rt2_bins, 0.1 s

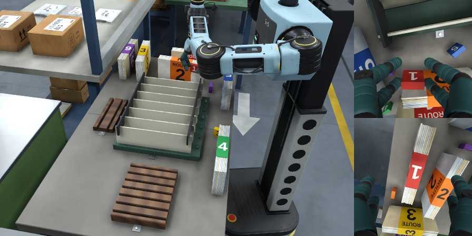R 312 -345 181, 0 0 -100, 0 100 0, 112, tips 19 -66 131, 19 66 131, -19 66 131, -19 -66 131. L 342 -138 114, 0 -1 -100, 90 -43 0, 33, tips 19 25 131, 19 -24 131, -19 -26 132, -19 26 131. Base. Camera 533 1074 811, -8 -78 -62, -100 8 2

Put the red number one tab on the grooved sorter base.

0 128 128 128 128 128 128 0 128 128 128 128 128 128 128 128 128 128 128 128 128 137 131 129 127 141 180 128 128 128 128 128 128 128 128 128 128 127 128 128 128 128
